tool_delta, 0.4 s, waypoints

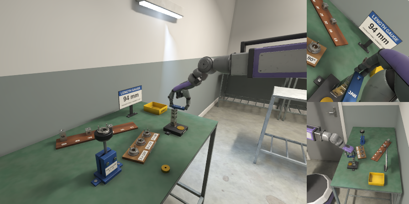R 128 260 695, -1 100 1, -86 -1 51, 61, tips 15 9 122, 23 85 123, 6 85 123, -8 29 64, -17 31 56. Base. Camera 400, 0 33 94, 100 -1 0

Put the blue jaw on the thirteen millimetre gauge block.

R500500508500500500485t501527495i499487500m499485497r500500499l500500501
